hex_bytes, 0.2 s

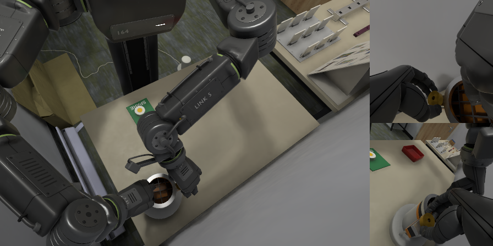R -61 555 51, 0 100 0, 81 0 59, 20, tips 14 24 104, 20 56 105, 5 55 105, -8 35 47, -18 35 43. L 46 554 78, 0 100 -1, -73 1 68, 19, tips 11 -23 104, 20 -55 104, 5 -54 105, -8 -36 47, -18 -35 43. Base. Camera 722, 9 90 42, 99 -10 0

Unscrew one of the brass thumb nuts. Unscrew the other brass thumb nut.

7FC8017FD7FC7FC848BDC8057A980F8128398087FE82F8078008008008008008007FE8038097FD80183FBEA7DE85E8138047D48078007CA80D80180C801800800800800800800
